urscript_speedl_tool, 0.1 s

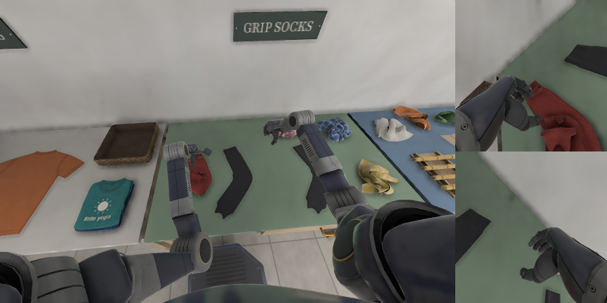R 214 570 529, 0 100 0, -31 0 95, 52, tips 15 13 124, 21 81 126, 4 80 125, -13 81 122, -28 83 109. L -163 615 426, 0 100 0, 5 0 -100, 44, tips 15 -17 124, 21 -76 125, 4 -76 126, -13 -76 121, -27 -79 109. Base. Camera 1492, 0 79 61, 100 0 0

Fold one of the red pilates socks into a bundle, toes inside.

speedl(in_tool([0.000, 0.000, 0.000, 0.00, 0.00, 0.00]), a=5) # right
rq_move(117) # right
set_thumb([0.000, 0.000, 0.000]) # right
set_index([0.000, 0.000, 0.000]) # right
set_middle([0.000, 0.000, 0.000]) # right
set_ring([0.000, 0.000, 0.000]) # right
set_little([0.000, 0.000, 0.000]) # right
speedl(in_tool([-0.019, -0.146, 0.026, 0.04, 0.02, -0.43]), a=5) # left
rq_move(138) # left
set_thumb([0.000, 0.000, 0.000]) # left
set_index([0.000, 0.000, 0.000]) # left
set_middle([0.000, 0.000, 0.000]) # left
set_ring([0.000, 0.000, 0.000]) # left
set_little([0.000, 0.000, 0.000]) # left
set_base([0.000, 0.000, 0.00])
